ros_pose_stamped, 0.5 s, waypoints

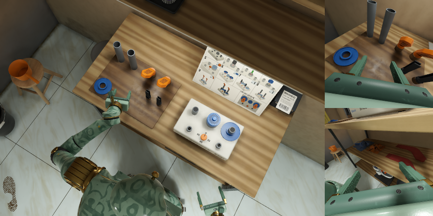R 287 -258 702, 68 63 -37, 70 -71 5, 110. L 477 389 922, 77 30 -56, 36 -93 0, 66. Base. Camera 144 -47 2266, 26 15 -95, 51 -86 0
right_pose: {position: {x: 0.2867, y: -0.2581, z: 0.7018}, orientation: {x: -0.762, y: -0.326, z: -0.525, w: 0.192}}
right_gripper: {position: 0.1100}
left_pose: {position: {x: 0.4774, y: 0.3892, z: 0.9218}, orientation: {x: -0.869, y: -0.163, z: -0.459, w: 0.086}}
left_gripper: {position: 0.0663}
base: {forward: 0.0000, left: 0.0000, turn_left: 0.000}

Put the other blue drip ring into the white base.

right_pose: {position: {x: 0.2868, y: -0.2581, z: 0.7018}, orientation: {x: -0.762, y: -0.326, z: -0.525, w: 0.192}}
left_pose: {position: {x: 0.4669, y: 0.5289, z: 0.8737}, orientation: {x: -0.856, y: -0.223, z: -0.451, w: 0.118}}
base: {forward: 0.0000, left: -0.0001, turn_left: 0.000}
